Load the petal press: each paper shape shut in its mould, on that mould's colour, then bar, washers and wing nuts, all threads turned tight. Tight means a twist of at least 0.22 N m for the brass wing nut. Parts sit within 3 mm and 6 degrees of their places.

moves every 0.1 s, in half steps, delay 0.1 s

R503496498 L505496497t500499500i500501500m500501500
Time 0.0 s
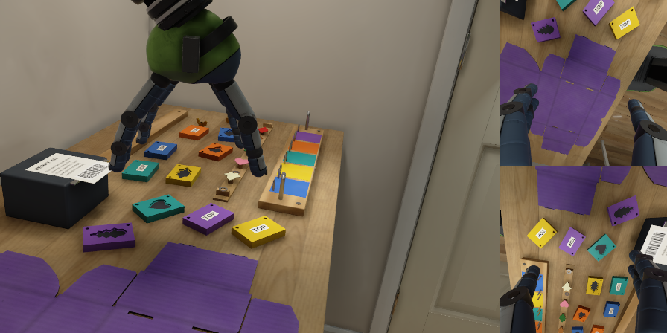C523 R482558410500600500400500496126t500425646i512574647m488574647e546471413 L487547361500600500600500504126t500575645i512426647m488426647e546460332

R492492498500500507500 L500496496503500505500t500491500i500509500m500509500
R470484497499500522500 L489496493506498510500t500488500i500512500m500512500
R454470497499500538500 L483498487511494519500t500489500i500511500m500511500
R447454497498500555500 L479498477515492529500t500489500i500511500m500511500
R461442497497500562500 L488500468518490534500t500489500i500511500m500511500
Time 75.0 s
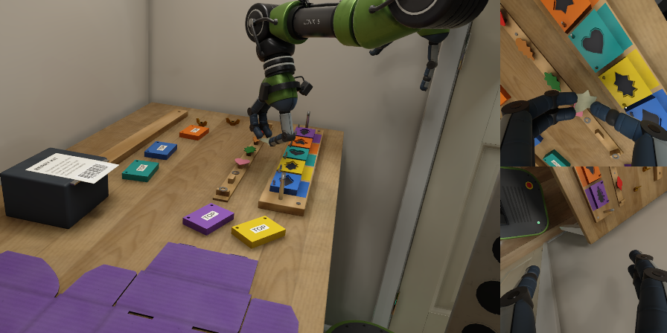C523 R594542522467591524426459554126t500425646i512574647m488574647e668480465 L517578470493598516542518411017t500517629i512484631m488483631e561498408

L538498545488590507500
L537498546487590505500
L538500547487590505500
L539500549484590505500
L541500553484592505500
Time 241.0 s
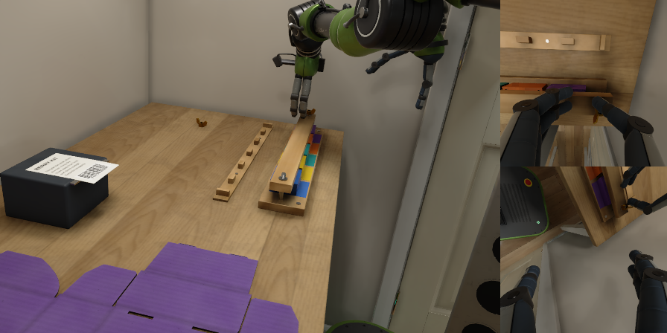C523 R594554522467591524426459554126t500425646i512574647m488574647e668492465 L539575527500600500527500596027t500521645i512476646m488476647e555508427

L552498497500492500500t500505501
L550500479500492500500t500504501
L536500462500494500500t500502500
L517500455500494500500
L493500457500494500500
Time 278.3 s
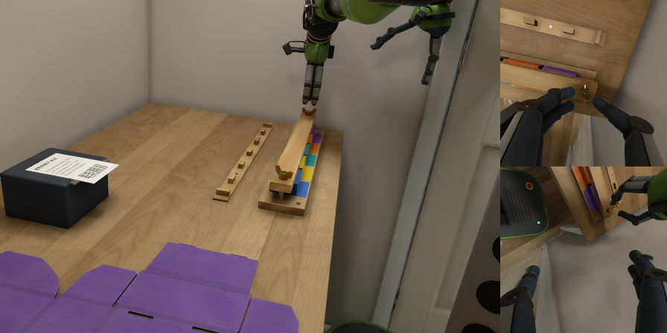C523 R595539523467591524426459554126t500425646i512574647m488574647e668477465 L544568531500600498507502600025t500522645i512479647m488479647e556492432

L501510497
L501506497
hold
hold
hold
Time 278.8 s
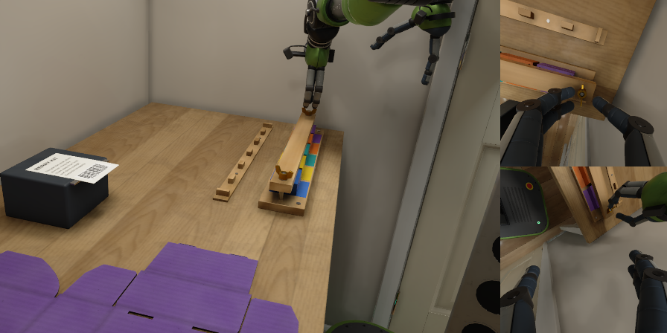C523 R595539523467591524426459554126t500425646i512574647m488574647e668477465 L544570532500600499505501600025t500522645i512479647m488479647e556492432

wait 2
L499508498502498499500
L501518497
L501524497504498500500
L502524499
L502520499
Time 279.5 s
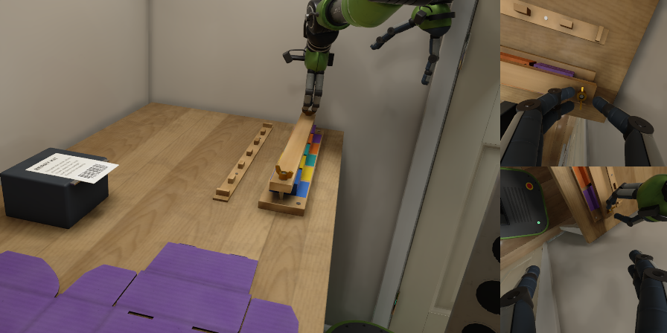C523 R595539523467591524426459554126t500425646i512574647m488574647e668477465 L544573532500600500504500600025t500522645i512479647m488479647e556492432

L502514499t500497501i500505500m500504500
L501508497t500496501m500505500
Lt500496500i500506500m500505500
Lt500494500i500506500m500505500
Lt500494500i500506500m500505500
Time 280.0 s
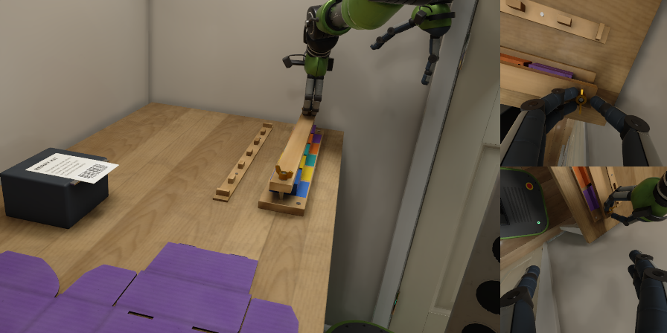C523 R595539523467591524426459554126t500425646i512574647m488574647e668477465 L545575531500600501504499600015t500517646i512485647m488484647e556492432

Lt500495500i500506500m500505500
Lt500494500i500501500m500505500
Lt500497500m500505500
Lt500494497i500507497m500504498
Lt500483491i500517493m500513494
L500500500500502500500t500478487i500521490m500517491
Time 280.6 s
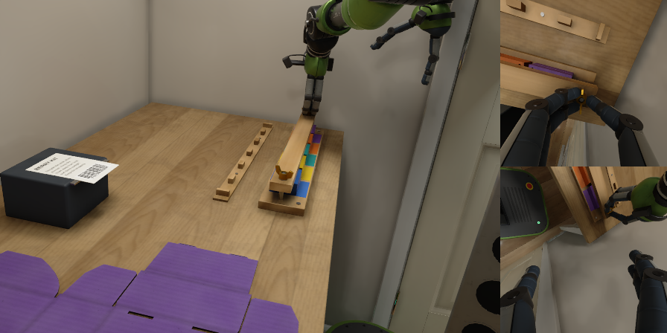C523 R595539523467591524426459554126t500425646i512574647m488574647e668477465 L545575531500600501504499600005t500511645i512489647m488489647e556492432

L502500499500514500500i500518492
L501500497500530500500i500519492m500517492
L501500497500550500500t500481490i500519491
L501500497500564500500t500482491i500520491
L501502497500572500500t500484492i500521490m500516492
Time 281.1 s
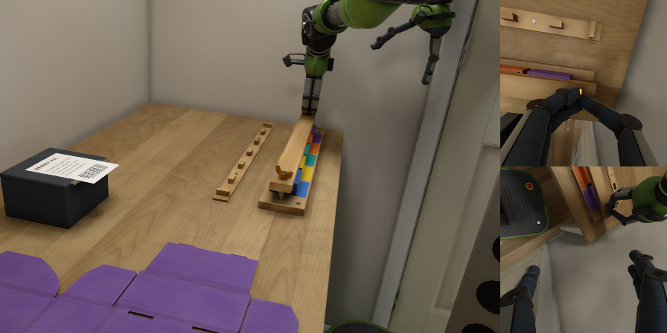C523 R595539522467591524426459554126t500425646i512574647m488574647e668477465 L545575531500600501527499596000t500505641i512488647m488491646e555492434

L502502499500574500500
L502502499500574500500t500483491i500522489m500517491
L501502497500574500500t500482490
L501502497500576500500i500523488m500518491
L501502497500576500500t500481489i500524487m500519490
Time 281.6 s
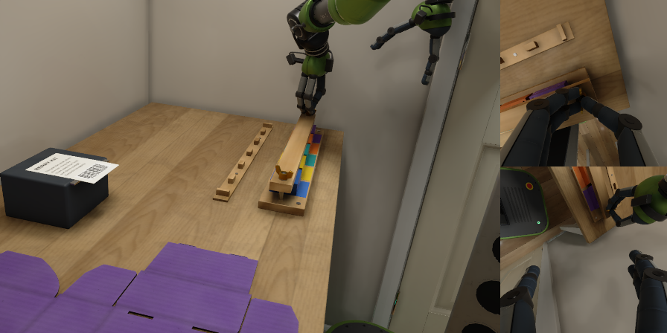C523 R595539522467591524426459554126t500425646i512574647m488574647e668477465 L545575531500600501571499571000t500505641i512488647m488491646e552490439

L501502497499576498500
L501502497497576499500t500480488i500525487
L501502497498576501500t500479487i500526486m500520489
L501502497498578501500
L501502497500584500500
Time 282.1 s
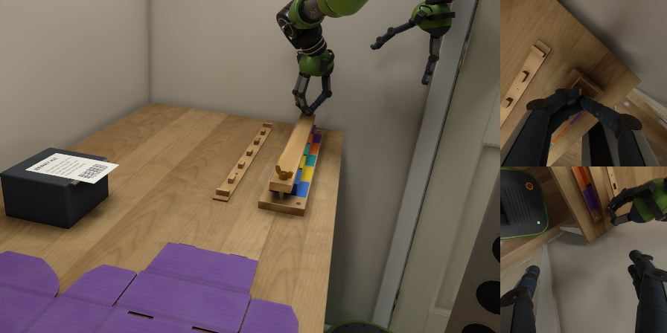C523 R595539522467591524426459554126t500425646i512574647m488574647e668477465 L545575531501600500597499526000t500505641i512488647m488492646e549486449

L501502497500588500500
L501502497500582500500
L501502497501570502500
L499502498501558502500
L501502497504554502500
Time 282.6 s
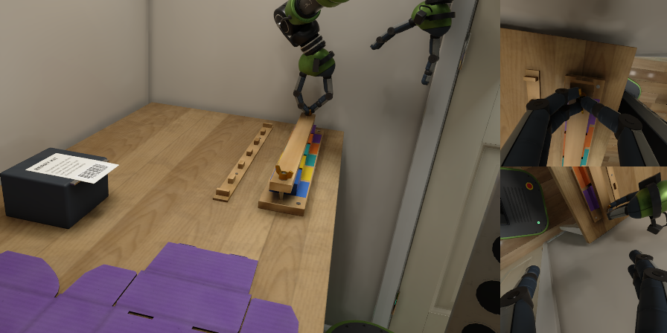C523 R595539522467591524426459554126t500425646i512574647m488574647e668477465 L545575530501600501597499474000t500505641i512488647m488492645e546479460

L501502497505552504500t500478487i500528486
L501502497507550503500
L499502498504536502500
L500502500
Lt500478486i500529484m500518490
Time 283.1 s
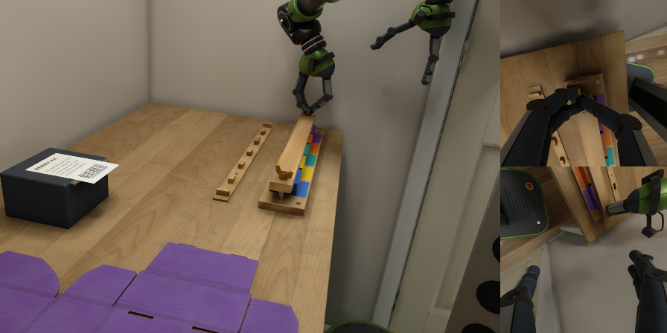C523 R595539522467591524426459554126t500425646i512574647m488574647e668477465 L545575530501600503586501448000t500505641i512487648m488493645e546477464

hold
hold
L502502499504518502500
L502502499505532504500
L502502499505532504500
hold
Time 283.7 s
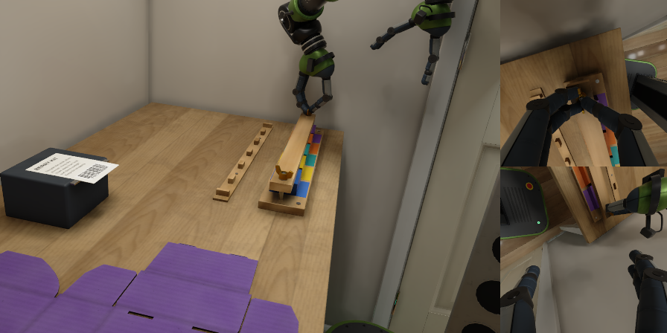C523 R595539522467591524426459554126t500425646i512574647m488574647e668477465 L545575530501600504580502440000t500505641i512487648m488493645e547476465

hold
hold
Li500530483m500517491
hold
L500500500503510501500
L500500500504526502500
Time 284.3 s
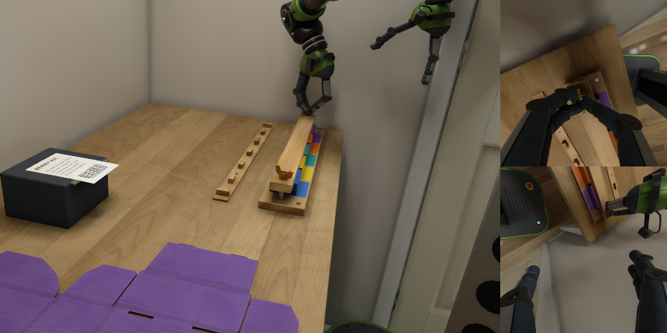C523 R594539522467591524426459554126t500425646i512574647m488574647e668477465 L545575530500600504577503436000t500505641i512487648m488493645e547476465

L500500500504530502500
L502502499502524503500i500531483m500512494
Li500529485m500516491
hold
hold
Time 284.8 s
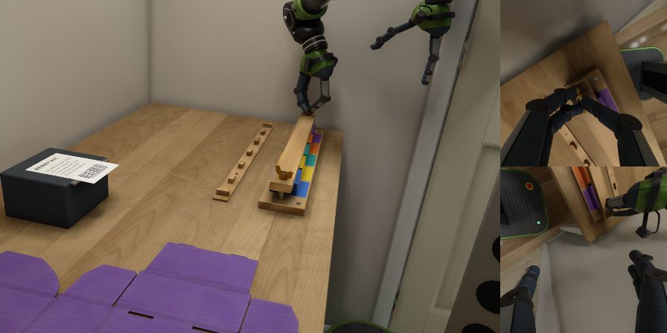C523 R595539523467591524426459554126t500425646i512574647m488574647e668477465 L545575530500600505568504427000t500505641i512486648m488496644e548475467

L501498497500500500500
hold
hold
hold
Lt500478487
